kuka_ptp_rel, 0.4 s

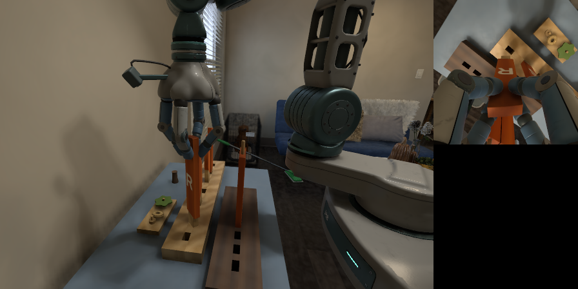R joints 32 -49 -10 120 0 69 114, 460 -10 256, 0 0 -100, -11 -99 0, 18, tips 0 -18 156, 18 0 157, 0 19 157, -19 0 157. Torso joints 589. Base. Camera 374 371 405, 9 -94 -34, -100 -10 1

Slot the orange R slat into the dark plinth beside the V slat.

PTP_REL {A1 1.49, A2 -3.42, A3 -2.27, A4 1.50, A5 0.37, A6 0.53, A7 -14.97}
GRIP(3.3)
